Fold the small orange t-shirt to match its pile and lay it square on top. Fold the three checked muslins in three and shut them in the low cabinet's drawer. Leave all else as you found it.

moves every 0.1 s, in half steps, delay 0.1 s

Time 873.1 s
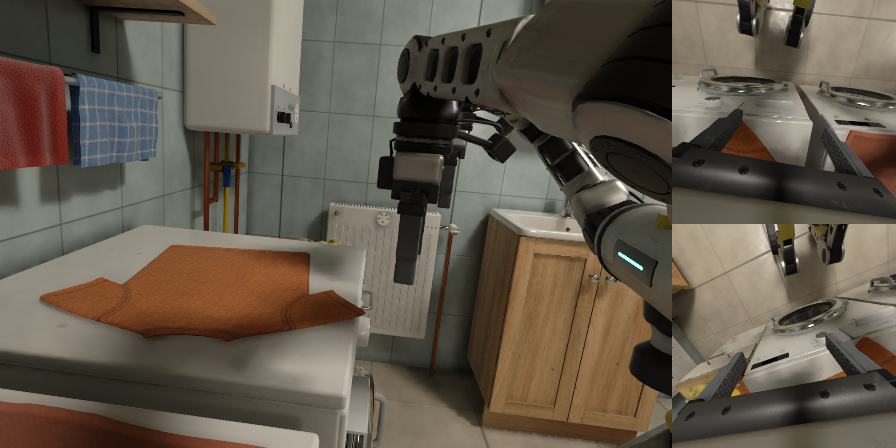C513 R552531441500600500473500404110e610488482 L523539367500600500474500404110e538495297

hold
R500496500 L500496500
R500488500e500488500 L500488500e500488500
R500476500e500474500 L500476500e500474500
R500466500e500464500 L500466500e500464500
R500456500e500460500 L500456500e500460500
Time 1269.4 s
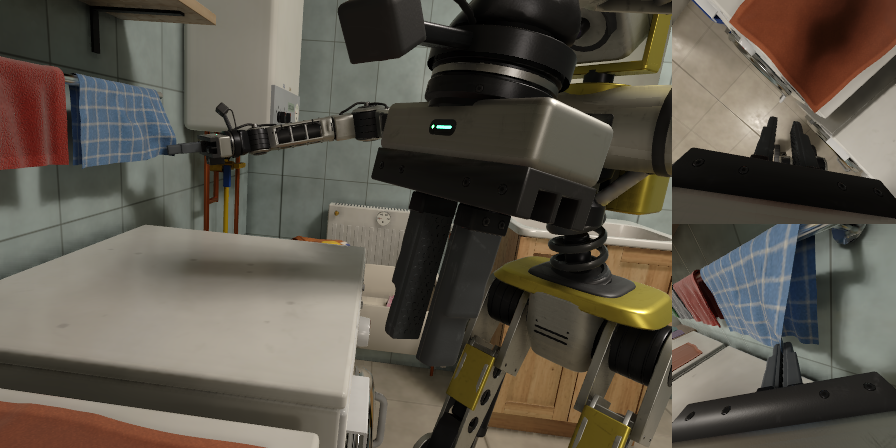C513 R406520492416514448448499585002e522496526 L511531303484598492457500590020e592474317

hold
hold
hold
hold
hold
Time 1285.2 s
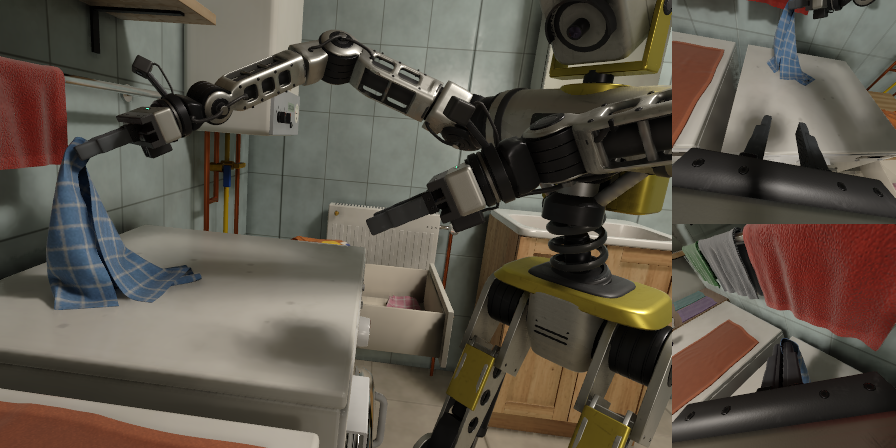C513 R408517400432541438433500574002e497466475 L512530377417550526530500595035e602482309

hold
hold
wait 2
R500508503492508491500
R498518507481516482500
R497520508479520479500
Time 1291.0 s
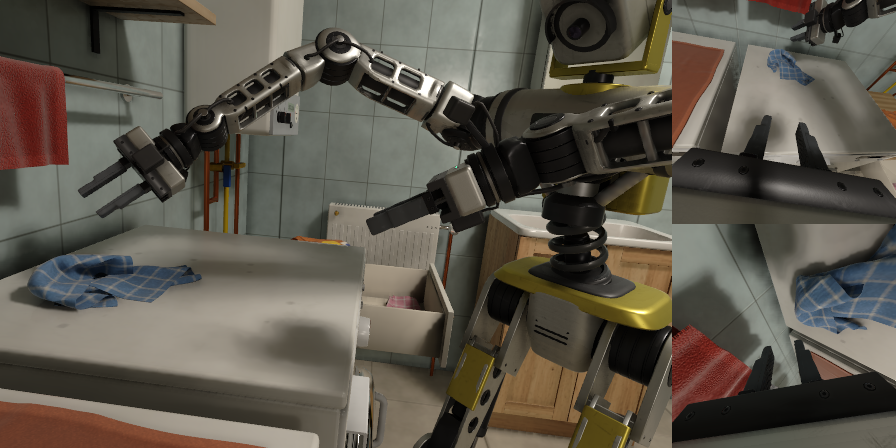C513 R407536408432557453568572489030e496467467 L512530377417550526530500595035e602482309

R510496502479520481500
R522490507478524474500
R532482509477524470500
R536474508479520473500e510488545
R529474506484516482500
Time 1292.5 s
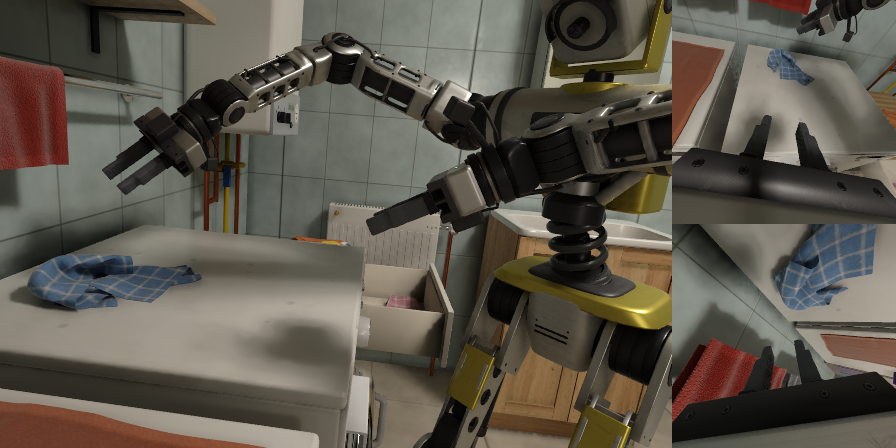C513 R415528412435561455575549456030e499465482 L512530377417550526530500595035e602482309

R487480530505498512500
R482474537507498515500
R483472544509498516500
R481468551509496519500e515490529
R482466558510496521500e519488534
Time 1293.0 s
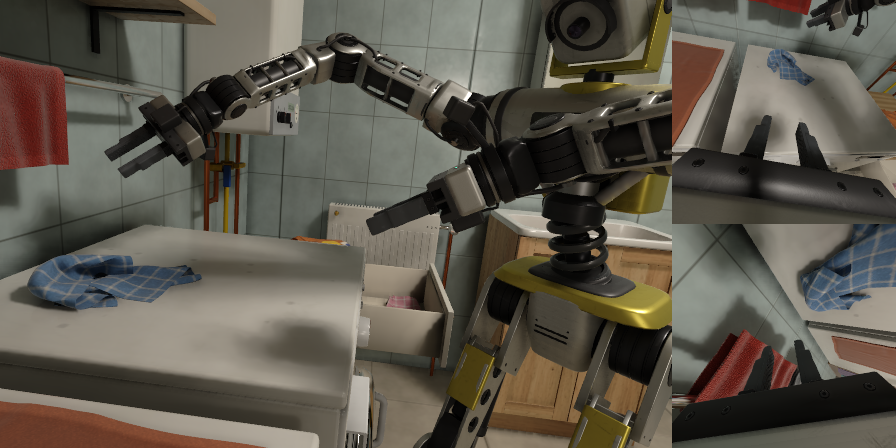C513 R411521423428554457569562462030e502463489 L512530377417550526530500595035e602482309

R483462563511494522500e521492540
R484462570513494524500e522498547
R488464571513494524500e525500550
R492464570513492524500e526504551
R498470571513490524500e529510554
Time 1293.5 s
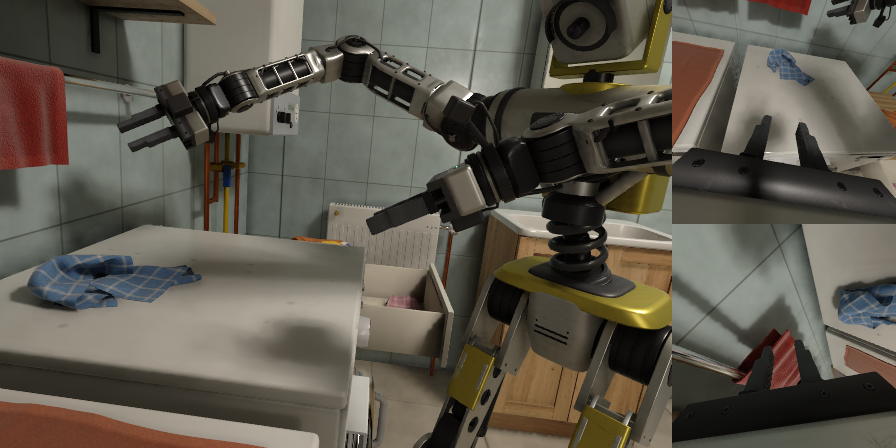C513 R407511441420542458555579474030e508462501 L512530377417550526530500595035e602482309

R502480567514488522500
R509490559513486521500
R516500549511482519500
R523512538512480516500
R529524525513478515500
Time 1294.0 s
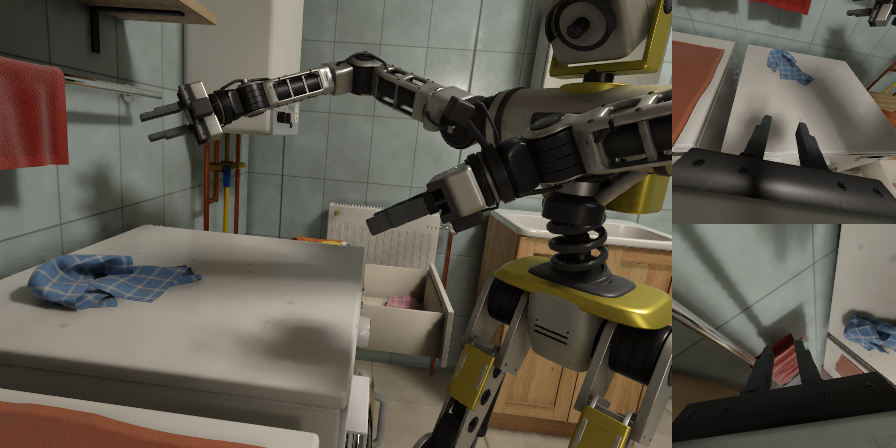C513 R410509456420532450542590491030e516469516 L512530378417550526530500595035e602482309

R535536510515476514500e522544537
R539546493515472511500e518554532
R544552475515468508500e511560525
R548558458516464510500e503564516
R552560441518462511500e499560508
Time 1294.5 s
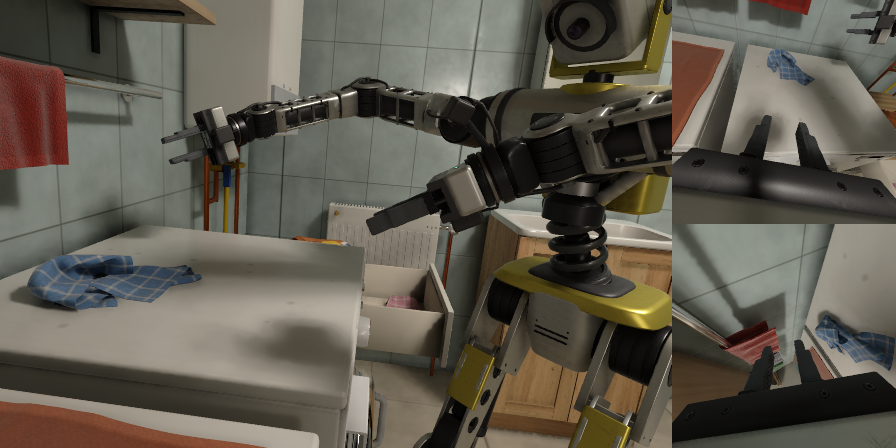C513 R422521452433532434531594514030e519484523 L512530377417550526530500595035e602482309

R559562428519460513500e492558499
R561558418519458513500e489558494
R564554410520456514500e481558485
R563548405523454517500e476548476
R565542401524454519500e472544468
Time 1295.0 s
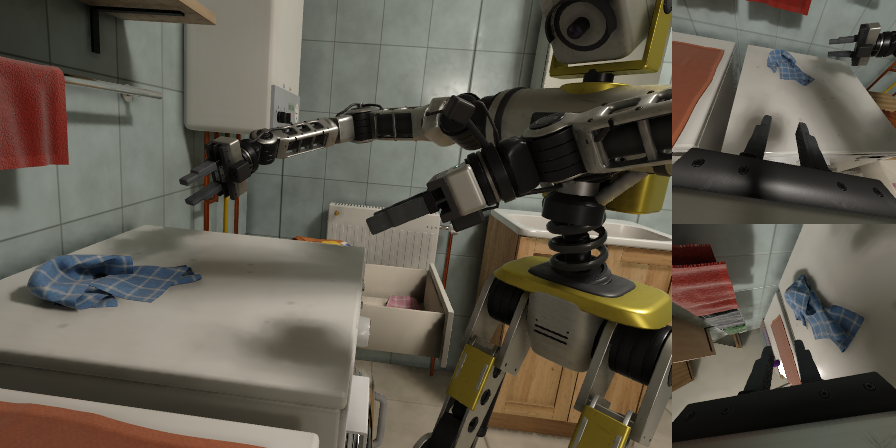C513 R439537430458539418507591540030e515499520 L512530378417550526530500595035e602482309

R565536404526454520500e467532462
R562532409527456525500
R554522413528458529500
R550518420529460530500e465514451
R541512428526464533500e466502452
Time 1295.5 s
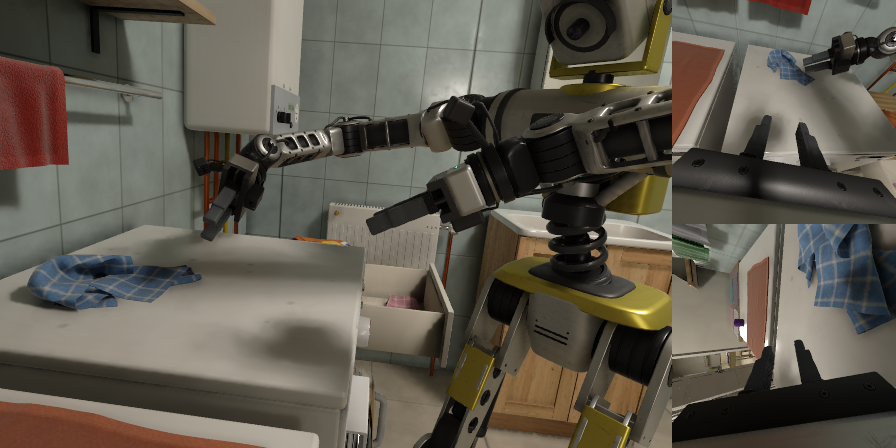C513 R455545405481554418466575557030e506506508 L512530377417550526530500595035e602482309

R534506436525466534500e468498451
R528502444526470536500e472492455
R521496450526474536500e475486459
R514492456523476536500e476484457
R508488461520480535500e480484462
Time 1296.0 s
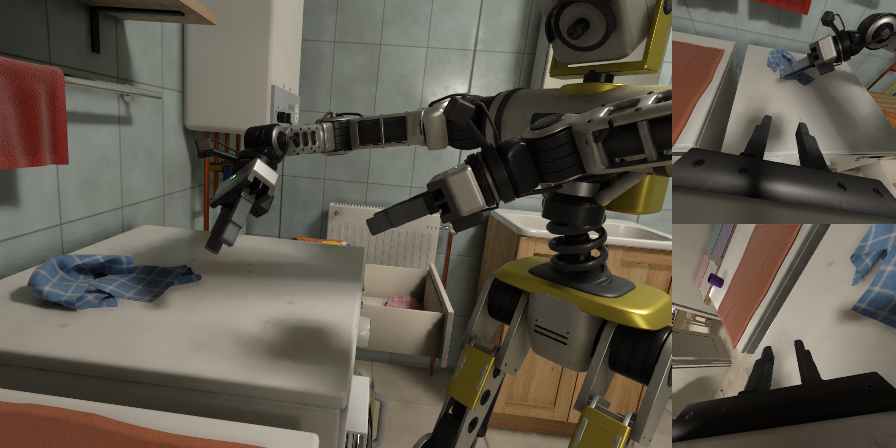C513 R461545390482566427430544557030e499504496 L512530377417550526530500595035e602482309

R504484465519484534500e483482465
R501482470518486532500e484478466
R497482476515488529500e487478469
R496482480512490526500e490480477
R496482483510492521500e492482478
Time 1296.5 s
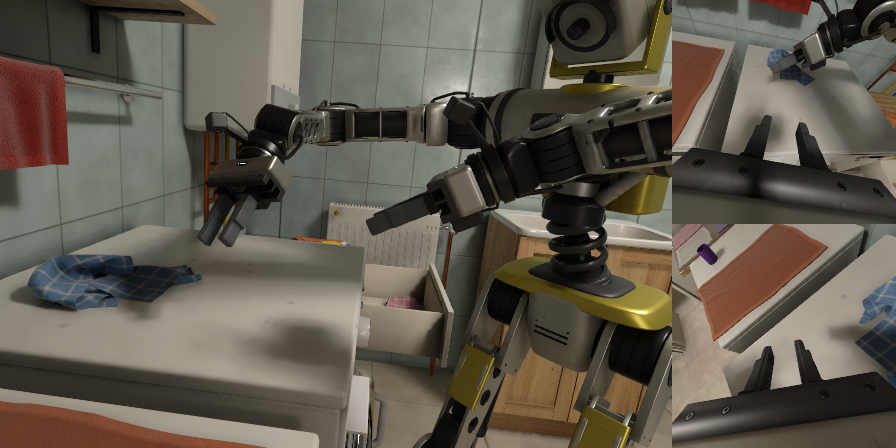C513 R461540382471570435415512551030e495498488 L512530377417550526530500595035e602482309

R497486487507494518500e495490485
R498490491506496513500e496490490
R499492493502498509500
R499496496501500504500
hold
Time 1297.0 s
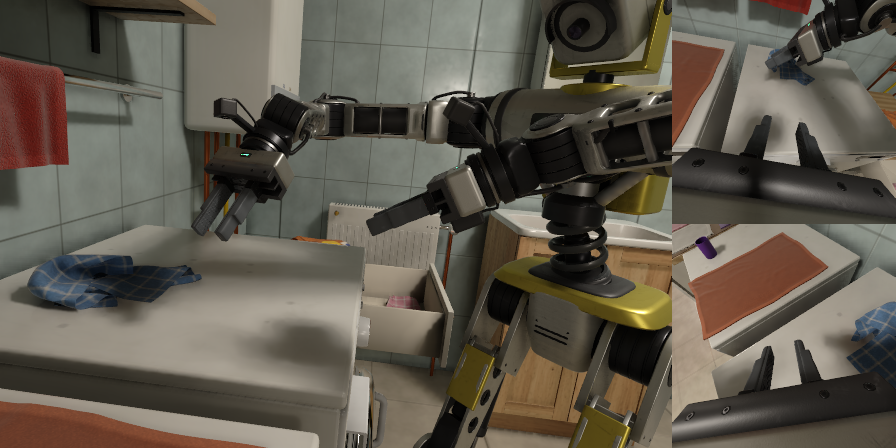C513 R461537380465570437412500548030e494496485 L512530377417550526530500595035e602482309

hold
hold
B500500497
B500500488
B500500475
R500500503 B500500462
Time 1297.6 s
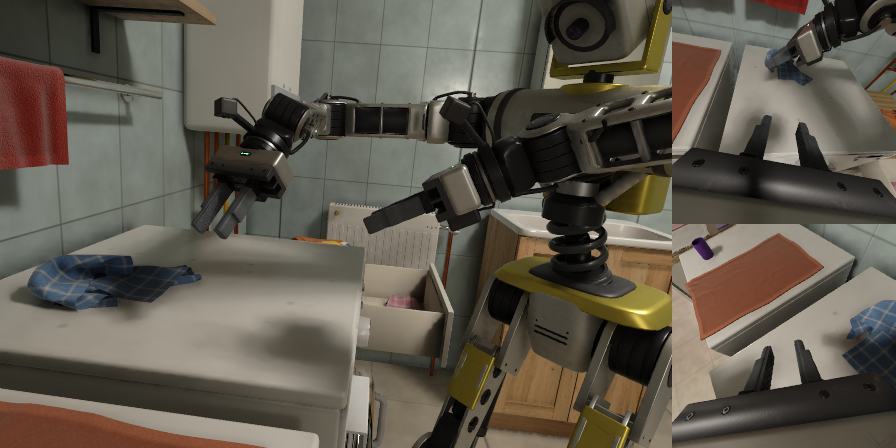C513 R459537385463570438414500552030e496496489 L511530381418550529534500594035e597482310

L500500503500502500500 B500500450
R500500503 B500500440
R500500503 L498500501 B500500432
B500500427
B500500426
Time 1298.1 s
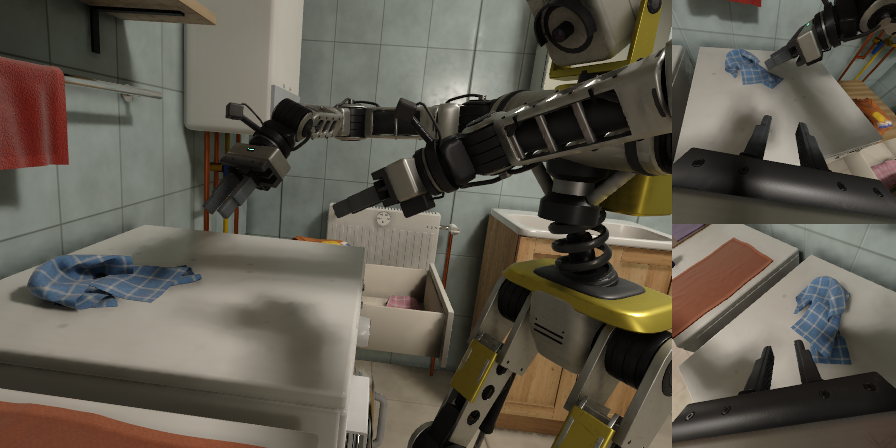C513 R453537426448570450431500572030e513496514 L501530408429550550558500582035e570482316

R500500500 B500500427
B500500430
B500500436
B500500445
B500500455
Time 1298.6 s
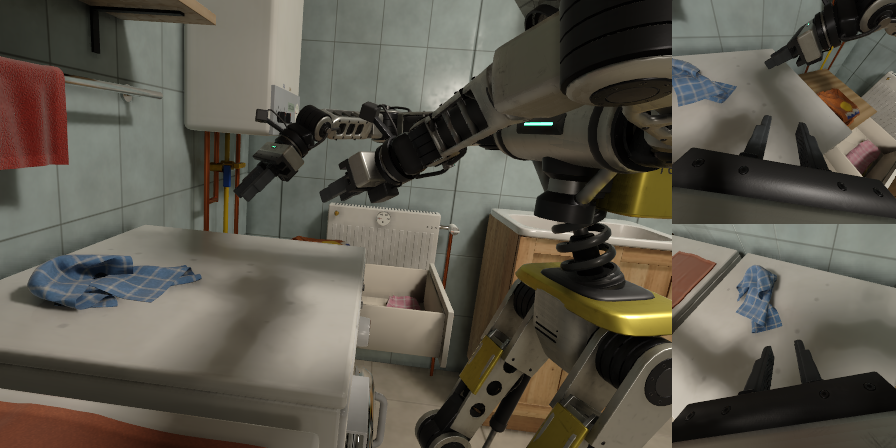C513 R457537463438570464450500586030e538496535 L500530435443550565575500566035e543482329

R500500497 B500500468
B500500481
R499500496 L500500497
hold
hold
